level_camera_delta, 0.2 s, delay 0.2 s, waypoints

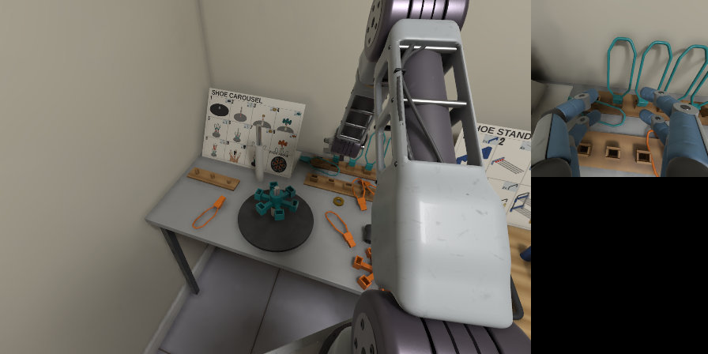R 288 590 773, 22 63 74, 97 -6 -24, 59, tips 18 -37 147, 18 37 147, -18 38 147, -18 -37 147. Base. Head -19 44. Camera 698, 0 69 72, 100 0 0

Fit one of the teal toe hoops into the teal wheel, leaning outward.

R511487552527511499501t500500500i500500500m500500500 B500500500 E498500
